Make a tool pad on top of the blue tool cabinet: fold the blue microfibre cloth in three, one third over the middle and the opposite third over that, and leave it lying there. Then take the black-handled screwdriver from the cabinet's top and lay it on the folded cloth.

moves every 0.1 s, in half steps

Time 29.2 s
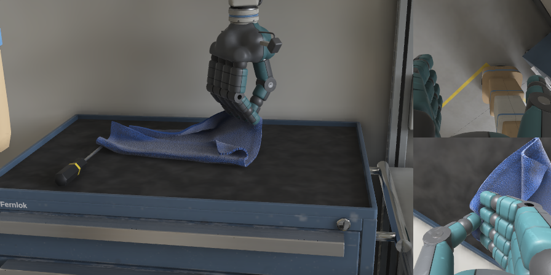C518 R516583546500600500413500451000t500485680i543507683m514507683r486507683l457507683e514504463 L266576468499600500583500556157t500597680i543407683m514407683r486407683l457407683e305523394

hold
hold
R499496496
R499506497501504498500
R499516497501506498500
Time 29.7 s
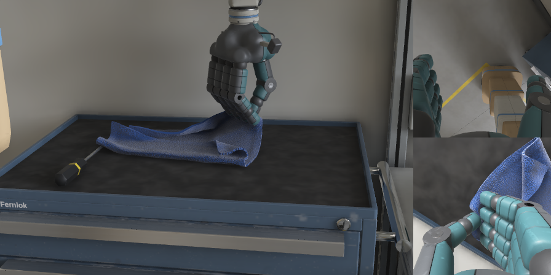C518 R516584547500600500412500452000t500485680i543507683m514507683r486507683l457507683e513505463 L266576468499600500583500556157t500597680i543407683m514407683r486407683l457407683e305523394

R496522499500506500500
R497522501502506501500
R498520499
R497516497501504498500
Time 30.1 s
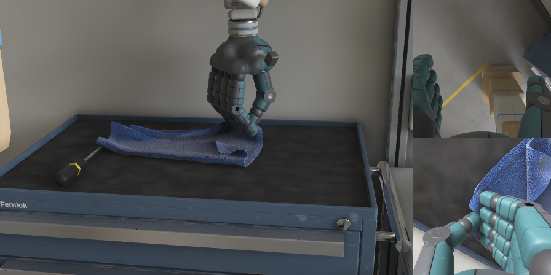C518 R516590548500600500411500455000t500485680i543507683m514507683r486507683l457507683e510508465 L266576468499600500583500556157t500597680i543407683m514407683r486407683l457407683e305523394

R498506495
hold
hold
hold
R499496496
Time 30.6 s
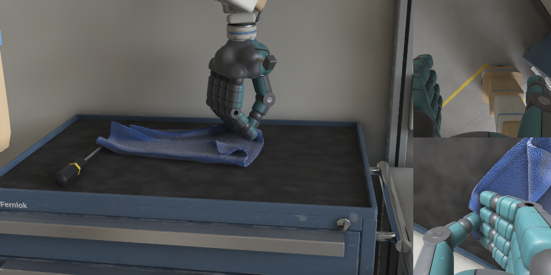C518 R516591548501600500410501456000t500485680i543507683m514507683r486507683l457507683e509509465 L266576468499600500583500556157t500597680i543407683m514407683r486407683l457407683e305523394

R499494496t500526487i500491496m500491496r500491496l500491496
R499492496t500508495i500505499m500505499r500505499l500505499
R499490496t500488500i500515500m500515500r500515500l500515500
R499490496t500480500i500522500m500522500r500522500l500522500
